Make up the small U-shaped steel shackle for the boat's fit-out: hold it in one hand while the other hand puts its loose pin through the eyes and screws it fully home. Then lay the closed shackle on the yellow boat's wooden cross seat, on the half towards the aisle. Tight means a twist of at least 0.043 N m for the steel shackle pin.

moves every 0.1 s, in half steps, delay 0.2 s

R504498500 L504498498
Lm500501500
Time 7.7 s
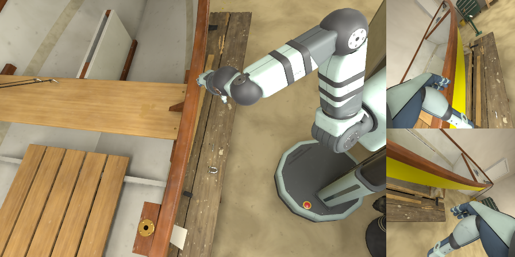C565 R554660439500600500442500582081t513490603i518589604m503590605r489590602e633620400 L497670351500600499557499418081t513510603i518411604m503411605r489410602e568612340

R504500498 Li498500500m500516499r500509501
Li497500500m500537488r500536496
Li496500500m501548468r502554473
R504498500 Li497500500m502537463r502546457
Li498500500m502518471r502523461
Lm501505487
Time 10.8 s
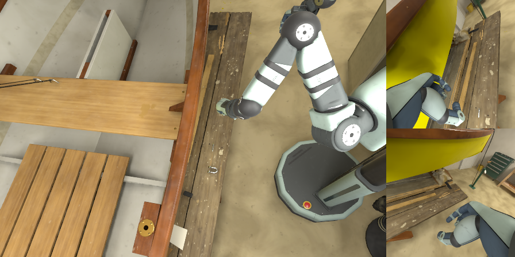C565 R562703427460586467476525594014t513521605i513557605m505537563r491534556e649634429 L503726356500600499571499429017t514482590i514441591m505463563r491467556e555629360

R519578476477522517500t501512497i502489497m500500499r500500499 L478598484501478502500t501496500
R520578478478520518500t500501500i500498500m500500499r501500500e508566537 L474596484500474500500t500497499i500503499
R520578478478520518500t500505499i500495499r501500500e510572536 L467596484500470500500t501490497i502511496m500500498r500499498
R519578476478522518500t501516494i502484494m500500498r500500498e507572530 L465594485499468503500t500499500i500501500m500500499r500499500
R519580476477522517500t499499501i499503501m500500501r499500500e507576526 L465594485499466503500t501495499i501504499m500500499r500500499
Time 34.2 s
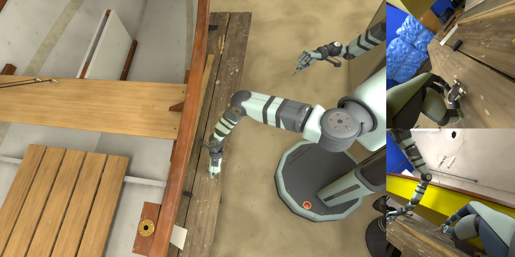C565 R588764429426542448447416508000t512533604i514545606m505537556r492535550e671718437 L480804320500600500519500598013t514479590i515443591m506463554r491465549e518693350

L565474577502568499500
L566484578502570499500
L566486578502570499500
L566484578502570499500
L566484578504570498500e573490550
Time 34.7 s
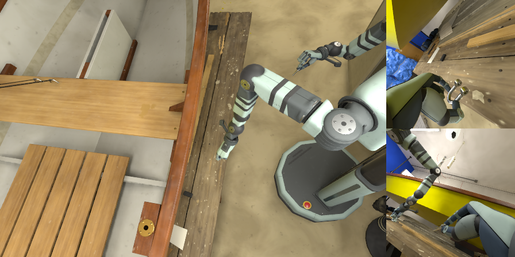C565 R588764429426542448447416508000t512533604i514545606m505537556r492535550e671718437 L495795338501600502568498573014t515479591i515443591m506463553r491464547e530681366

L562486576504572498500
L561486574504572500500
L556488568506572499500e527488513
L549490558510572497500e493486495
L542492550512572498500e482486491
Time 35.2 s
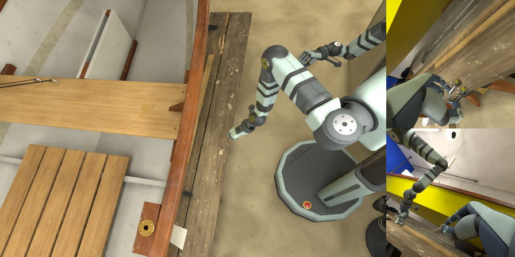C565 R588764429426542447447416508000t512533604i514545606m505537556r492535550e671718437 L512791360503600503599496514014t515479591i515443591m506463553r491464547e548678379

L540492547512574498500e497490499
L539492545511570499500
L537492544511566499500e506508503
L537492544511564499500e481508490
L533490546511564499500e463514485
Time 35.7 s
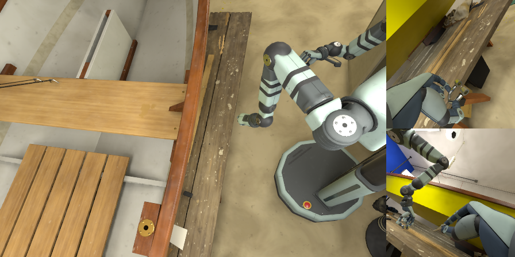C565 R588764429426542448447416508000t512533604i514545606m505537556r492535550e671718438 L524789375508599508585497448014t515479591i515443591m506463553r491464547e549675380

L533490546512568498500e473528487
L536492547515570499500e487542493
L541492548518572500500e483540489
L546492548522572500500e456528471
L545492547525572500500e437516458
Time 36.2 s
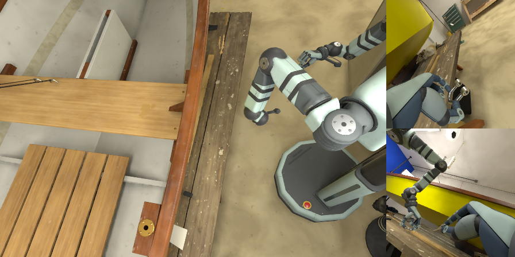C565 R588764429426542448447416508000t512533604i514545606m505537556r492535550e671718438 L535786388514598511538505408014t515479591i515444591m506463553r491464547e545680378

L542492546525572500500e442512458
L540492547525572500500e454516463
Rt502506498 L540490547526572502500e467524472
L540490547526568502500e488530486
L537492541522562502500e496536493
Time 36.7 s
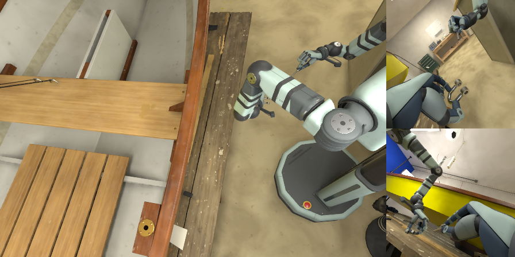C565 R588764429426542448447416508000t512533604i514545606m505537556r492535550e671718437 L547784402523595521473527408014t515479591i515443591m506463553r491464547e533685369

R497500495 L534492534519554501500e492536489
R476512481e491516491 L526494527514542502500e494530488
R458520468e478526484 L516494518510530502500
R451526462 L508496507
R453524466 L503498501502504499500
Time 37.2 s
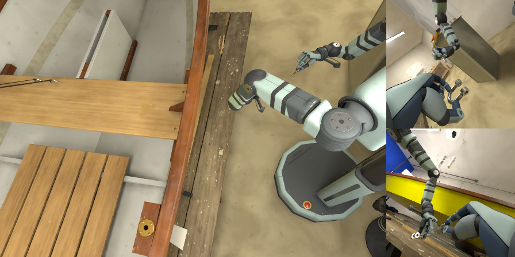C565 R586765427426542448447416508000t512532604i514545606m505537556r492535550e671719437 L556782413533591524429541442014t515479591i515443591m506463553r491464547e531692366

R463520472
R475514479
R489506488
R498500496502502499500
hold
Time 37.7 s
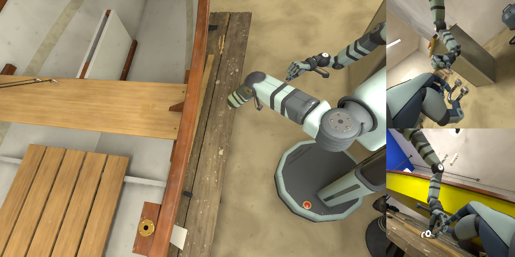C565 R575771419426542447447416508000t512532604i514545606m505537556r492535550e662726432 L557782414534591524426542448014t515479591i515443591m506463553r491464547e532694366

R502498499500500500500
hold
hold
L497498495500498500500
L476500481496492502500
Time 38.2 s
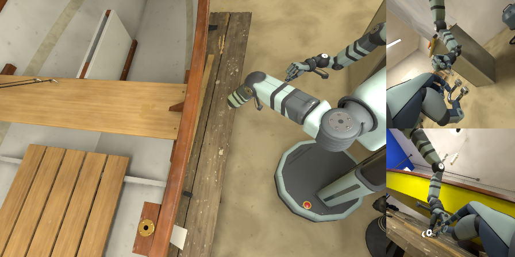C565 R575771419426542448447416508000t512532604i514545606m505537556r492535550e662726432 L557782414534591524426542448014t515479591i515443591m506463553r491464547e531694366

L451502467492484506500
L427508459489476508500
L411512459487470509500
L404518462485468510500
L401518471485466510500
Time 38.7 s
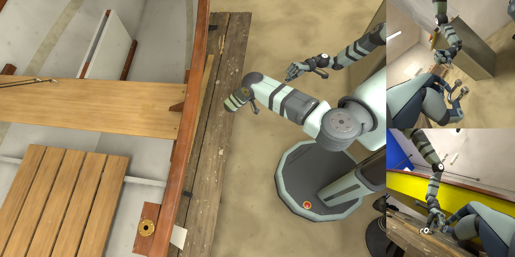C565 R575771419426542448447416508000t512532604i514545606m505537556r492535550e662726432 L547783408528593522431536437014t515479591i515443591m506463553r491464547e528691363

L401518475485466510500
L401520475483466511500
L403520474483466511500
L404520476485466510500
L404524476486468512500
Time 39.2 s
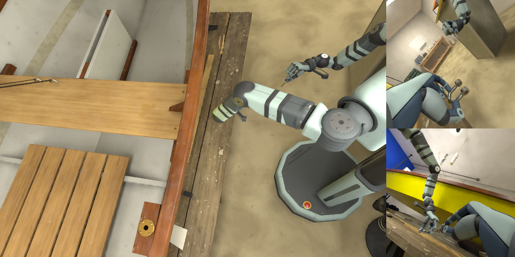C565 R575771419426542448447416508000t512532604i514545606m505537556r492535550e662726432 L519789400514598515452519414014t515479591i515443591m506463553r491464547e520690354

L407528477486470512500
L420534481487474509500
L441538486490480507500
L469540492494488505500
L491538496
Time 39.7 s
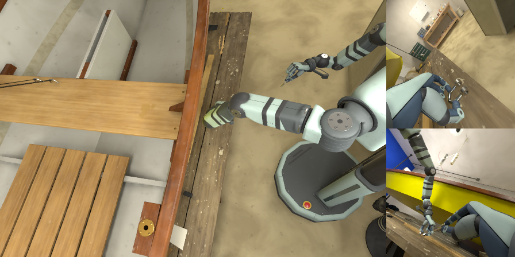C565 R574771419426542448447416508000t512532604i514545606m505537556r492535550e662726432 L493797394502600503478503403014t515479591i515443591m506463553r491464547e517697347

L502522499
hold
hold
hold
hold
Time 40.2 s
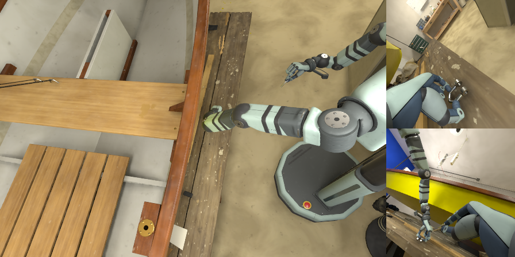C565 R574771419426542448447416508000t512532604i514545606m505537556r492535550e662726432 L489805392500600500483500401014t515479591i515443591m506463553r491464547e519707343

hold
L504496498
hold
L504496498
Rt500506498
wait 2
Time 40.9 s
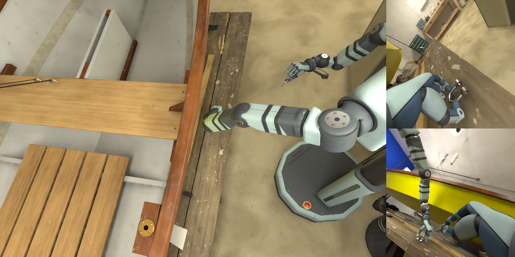C565 R574771419426542448447416508000t512532604i514545606m505537556r492535550e662726432 L489805392500600500483500402014t515479591i515443591m506463553r491464547e519707343

L504498498
L504502498
L504506498
L504506498
L502506499
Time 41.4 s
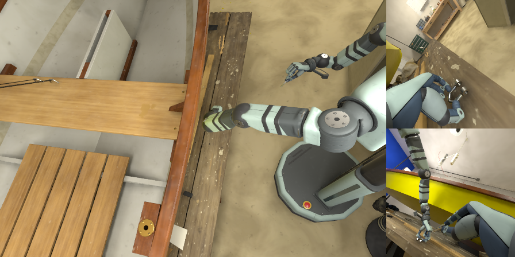C565 R574771419426542448447416508000t512533604i514545606m505537556r492535550e662726432 L489806392500600500483500402014t515479591i515443591m506463553r491464547e519707343

L504506498
L503506496
L504508498
L504496498
Lt499492498i501510497
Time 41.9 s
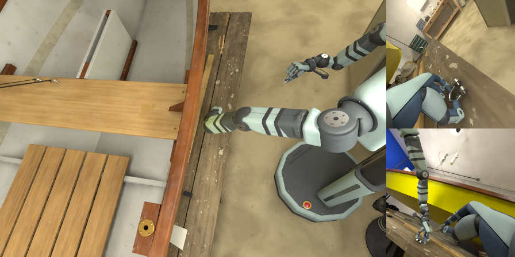C565 R575771419426542448447416508000t512533604i514545606m505537556r492535550e662726432 L489808393500600500483500402014t515479590i515443591m506463553r491464547e520711341

hold
hold
hold
hold
Lt499493497i501509496
Lt500497499i501504499
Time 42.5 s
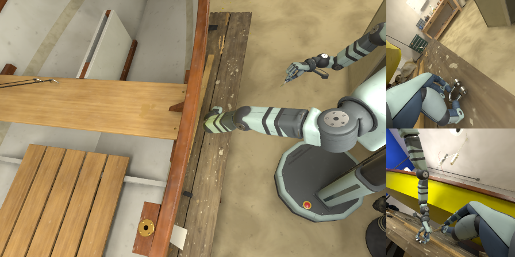C565 R574771419426542448447416508000t512533604i514545606m505537556r492535550e662726432 L489807392500600500483500402014t514479591i514443592m506463553r491464547e520711342

Lt500501500i501500500
Li500499500
Lt500501500
Lt500501500i500499500
Lt500503500i500498500
Lt499507500i499493500m500500502r500501502
Lt499508500i499492499m500500505r500501504
Lt499504499i499495499r500501504
Lt500500499m500500505r500501505
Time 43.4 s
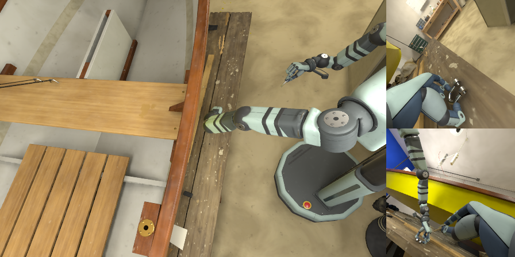C565 R574771419426542448447416508000t512533604i514545606m505537556r492535550e662726432 L489807392500600500483500402022t514485591i514438592m506463554r491465548e520711342

Lt500498500m500500504r500501504
Lm500501504r500501504
Li500501500
hold
hold
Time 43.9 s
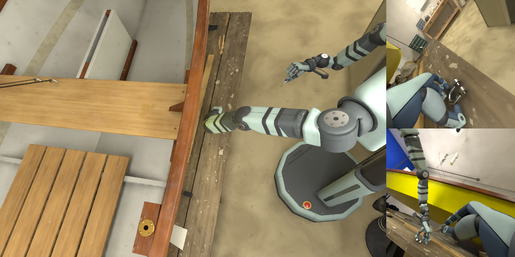C565 R574771419426542448447416508000t512533604i514545606m505537556r492535550e662726432 L489807392500600500483500402024t513486591i514435591m506464562r491467555e520711342

L508498498
L512500496
L512500496
L506500499
L504500498
L504500498
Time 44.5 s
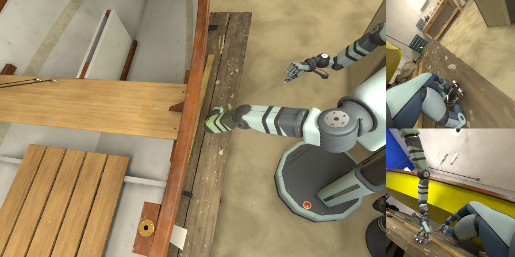C565 R575771419426542448447416508000t512533604i514545606m505537556r492535550e662726432 L491808392500600500483500401024t513486591i514436591m506464562r491467555e520709343

hold
Rt502506498 Li499499501
hold
hold
Li500500501
Lt501496500i501504501
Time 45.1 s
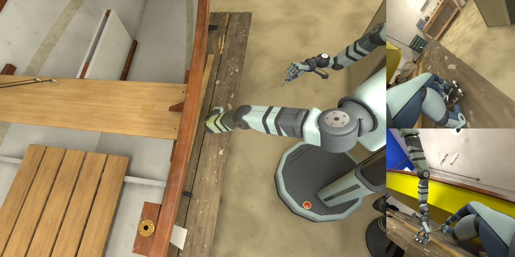C565 R575771419426542448447416508000t512533604i514545606m505537556r492535550e662726432 L491808392500600500483500402024t513486591i513436591m506464562r491467556e520710343

Lt501495500i501505501
hold
Li500505500
Li500505500
Lt500502500i500501500
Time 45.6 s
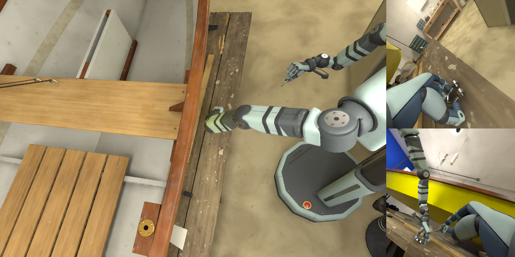C565 R575771419426542448447416508000t512532604i514545606m505537556r492535550e662726432 L491808393500600501483501402017t514482591i514440592m506464562r491467556e520710343

Lt500498499i501503499m500500499r500500499
Lt500493497i501506497m500500497r500500497
L503500496t500491497i501508497
Lm500500497
Lt501491498i502510498m500500497r500500498
Lr500500498
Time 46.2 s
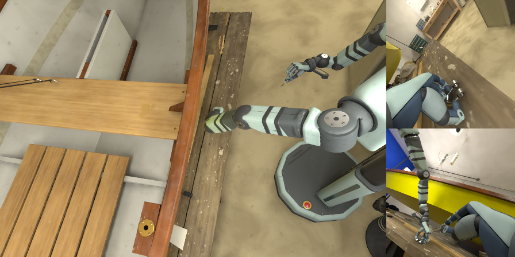C565 R574771419426542448447416508000t512532604i514545606m505537556r492535550e662726432 L491808392500600500483500402015t514480590i514443590m506464560r491466553e520710343

Lm500500497r500500498
Li501510496r500500498
L504498498
L509478500500502500500m500500498r500499498
L519450501502504499500
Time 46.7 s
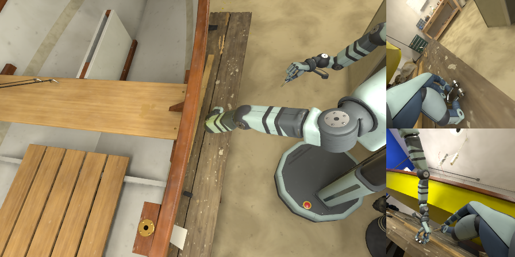C565 R575771419426542448447416508000t512532604i514545606m505537556r492535550e662726432 L491808392500600500483500401014t514480590i515443591m506464555r491466550e520710343

L546436510507512496500
L577442518511524492500m500499499r500499498
L595458522515530490500
L601470524515532490500
L602476523515532490500
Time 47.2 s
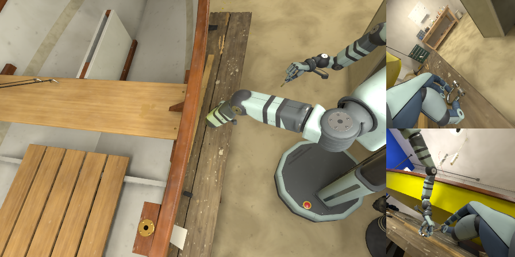C565 R575771419426542448447416508000t512532604i514545606m505537556r492535550e662726432 L503796395504600506470507405014t514480591i514443591m506463554r491465548e518695350

L603476525517532489500
L601476524517532489500
L602476523515534490500
L602476526515534490500
L599476529515532490500
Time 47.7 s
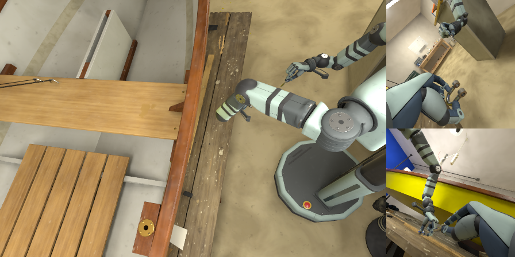C565 R575771419426542448447416508000t512532604i514545606m505537556r492535550e662726432 L530789402517597518445525420014t514480591i514443591m506463553r491465547e523691358

L590478530515530490500
L581480530513528491500
L563484526510522493500e511510508
L544486524508516494500e505512502
L524490515e503508501
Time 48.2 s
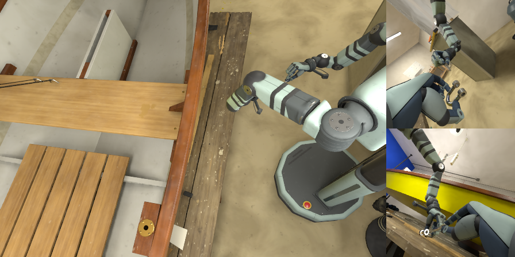C565 R575771419426542448447416508000t512532604i514545606m505537556r492535550e662726432 L555784411531592524428539443014t514480591i514443591m506463553r491465547e531692366

hold
hold
hold
Rt500506498
hold
hold
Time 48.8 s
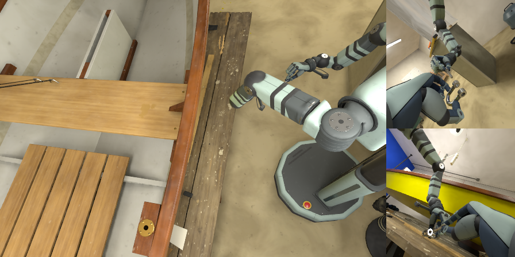C565 R575771419426542448447416508000t512532604i514545606m505537556r492535550e662726432 L559782414534591524426542447014t514480591i514443591m506463553r491465547e531693366

L502498499
L502498499500502500500
hold
L499500498
hold
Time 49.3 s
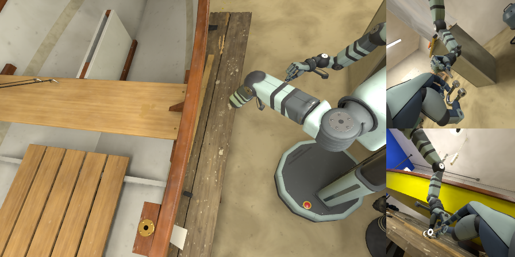C565 R575771419426542448447416508000t512533604i514545606m505537556r492535550e662726432 L559782414534591524426542448014t514480591i514443591m506463553r491465547e531693366

hold
hold
R496502497497500504500
R494506497495498507500
R493508495
R495506496497500504500
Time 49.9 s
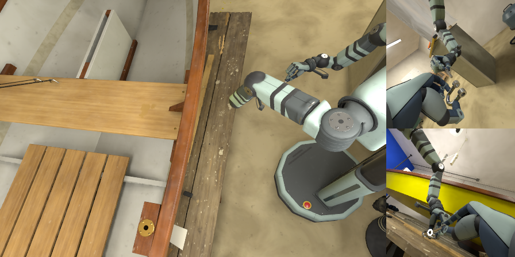C565 R574771419425541448448415509000t512533604i514545606m505537556r492535550e662727431 L559782414535591524426542448014t514480591i514443591m506463553r491465547e531693366

R498502496
hold
hold
hold
hold
hold
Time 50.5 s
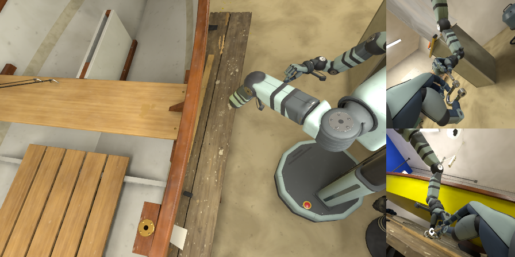C565 R573773419424537446450414510000t512533604i514545606m505537556r492535550e660732426 L559782414535591524426542448014t514480591i514443591m506463553r491465547e531693366

hold
R501498497t502505499
R499500498499500503500
R498502496497500504500
R496502493
R494500492
R494502492
R495502494
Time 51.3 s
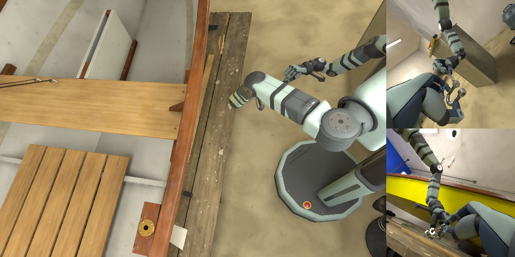C565 R572774418424535446451413512000t512532605i514545606m505537556r492535550e659735423 L559782414535591524426542448014t514480591i514443591m506463553r491465547e531693366

R495502494
R494502492 Lt500491496i502509497m500499499r500499500
R494502492
R494500492
R495502494
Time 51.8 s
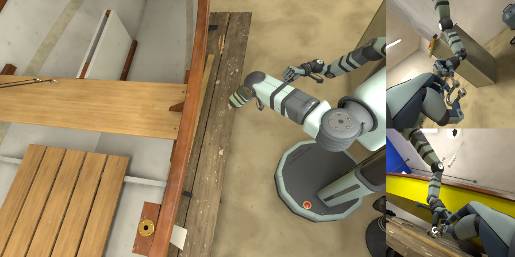C565 R570775417424535446451413512000t512532605i514545605m505537556r492535550e657736421 L559782414535591524426542448015t514480591i515443591m506462553r491464547e531694366

R495502494
R494502492
R494502492
R495502491
R494500492
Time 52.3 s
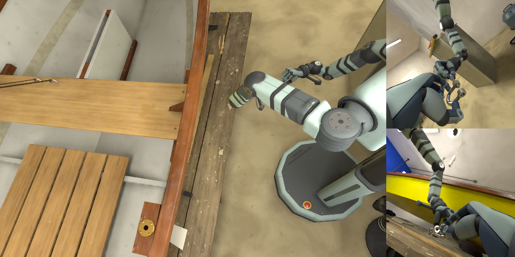C565 R568776415424535446451413512000t512532605i514545605m505537556r492535550e655737419 L559782414535591524426542448015t514479590i515443592m506462552r491464547e531693366

R494500492
R495502494
R495502494 Lt501493497i501509496
R496500493 Lt501496499i500506498
R504496498 L502498499t501495498i500506497
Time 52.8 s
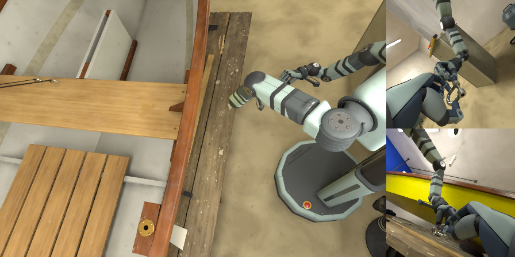C565 R566777414424536446451413512000t512532605i514545605m505537556r492535550e653738417 L559782414534591524426542448014t513479590i515443592m506462552r491464547e531693366

Li500507497
hold
hold
Rt500506498
hold
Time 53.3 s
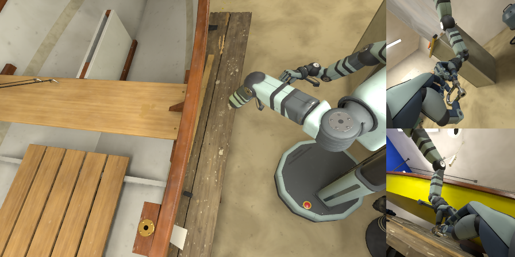C565 R566777414424536446451413512000t512532605i514545605m505537556r492535550e653738417 L559782414535591524426542448015t514480591i514443592m506462552r491464547e531694366

Lt501497498i501504498
R502496499
R503496501502498499500 Lm500501501
Lt500497499
R502498499500500500500
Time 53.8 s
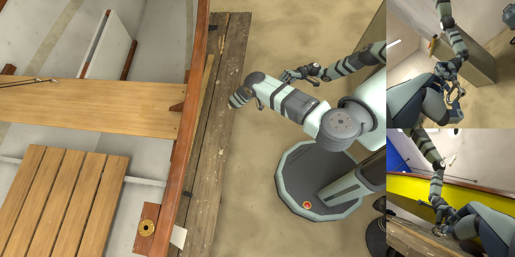C565 R566777414424536446451413511000t512532605i514545605m505537556r492535550e653738417 L559782414535591524426542448015t514480590i514442591m506462552r491464547e531694366

R500498496
R497498495
R497498495
R498500496
hold
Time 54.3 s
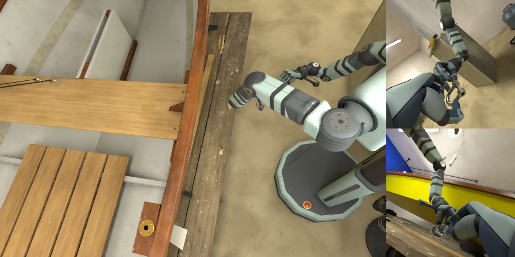C565 R566777414424536445451414511000t512532605i514545605m505537556r492535550e653738417 L559782414535591524426542448015t514480591i514442591m506463553r491464547e531694366

Lt500496498i501506498
Lt500495498
Lt500494498i501507498
Lt501493497i501508497
Lt501492497i501509497
R498496496496502497500t501508498i502491497m500500499 Lt501491496i501510496
R498494496483510484500t501511496i502488495m500501498r500501499 Lt501491497m500499499
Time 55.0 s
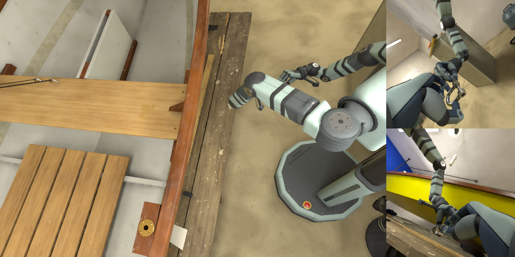C565 R566777414424536445451414511000t512532604i514545605m505537556r492535550e652738417 L559782414535591524426542448015t514480591i514443591m506463553r491464547e531694366

R499492498469518471500t501512496r500501498
R503496501463520463500m500501498e515438567
R503498501456524460500i502490496r500501498e506438558
R503500501438534451500
R503500501424542445500e521440545
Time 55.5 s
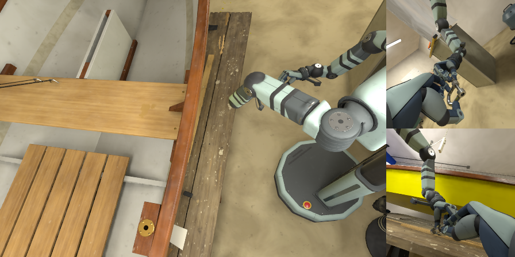C565 R565777414426539446438428532000t511532605i514543605m505538554r492536548e656729428 L559782414535591524426542448015t514480591i514444591m506462552r491464547e531694366

R502500499420544442500t504512496m500500499 Li501508497
R502502499419544441500 Lt500494497i501506498
R502500499422544442500 Li501505498
R501500497423544443500e501442524 Lt500493497i501507497
R500500496424542445500 Lt500495498i501506498
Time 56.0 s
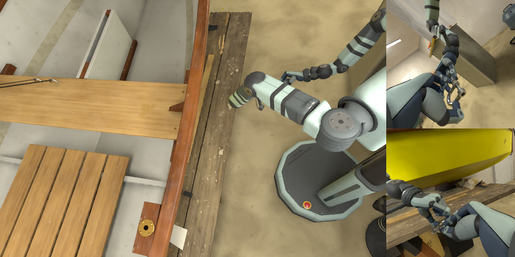C565 R566777414427541446442504581000t510532604i515543605m505538553r492537547e661713440 L559782414535591524426542448015t514480591i514443592m506462552r491464547e531694366

R501500497426540444500
R502500499423542443500t506513496i501491497 Lt500497498i501505498
R502500499419546441500
R502500499418546439500e450484495 Lm500501501
R499498498417544437500 Li501505498
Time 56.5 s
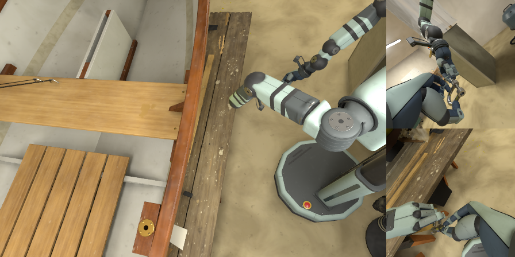C565 R566777414426540446496578563000t510533604i515543605m505538553r492537547e656699445 L559782414535591524426542448015t514480591i514443592m506462552r491464547e531694366

R500498496416546438500
R500496496420544442500
R500496496447528463500
R498494496479510486500
hold
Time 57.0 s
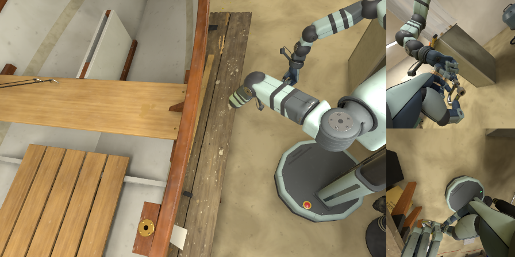C565 R567778414426542447557581485000t511534604i515545606m505538553r492537547e644698442 L559782414535591524426542448014t515479590i514442592m506463553r491464547e531694366

hold
Rt505510496i501489495
hold
R500500500
R502502499
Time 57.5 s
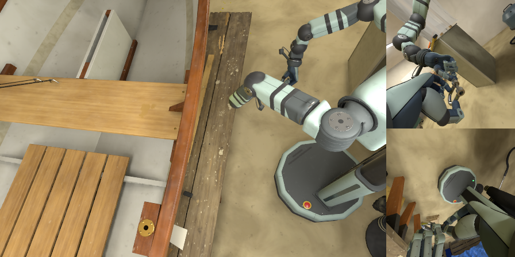C565 R566777413427542446561575475000t511534604i514545606m505538553r492537547e641699441 L559782414535591524426542448014t515479590i514442592m506463553r491464547e531694366

hold
hold
hold
R502498499502500504500t503506498i501494498
R503498501509496509500t500501500i500499500
